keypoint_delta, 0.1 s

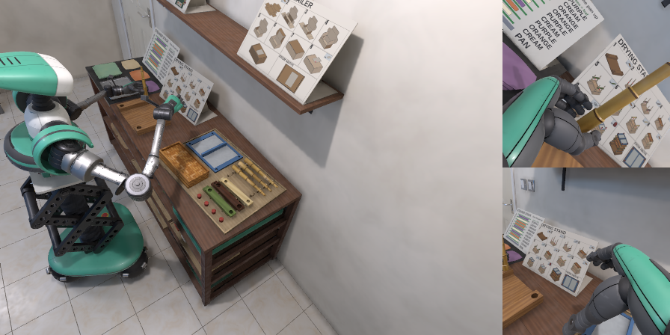R -309 851 1178, -30 77 57, 46 -41 79, 96, tips 15 -12 123, 21 106 124, 4 106 125, -13 107 122, -28 104 102. L -582 1079 1660, 97 3 -25, -25 2 -97, 34, tips 16 -22 125, 21 -70 126, 4 -70 125, -12 -71 122, -28 -71 109. Base. Camera 1191, 9 72 69, 99 -12 0

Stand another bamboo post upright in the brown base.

R500500500t500500500i500500500m500500500r500500500l500500500 L500500500499499496501499505t500499500m500499500r500499500l500497500 B500500500
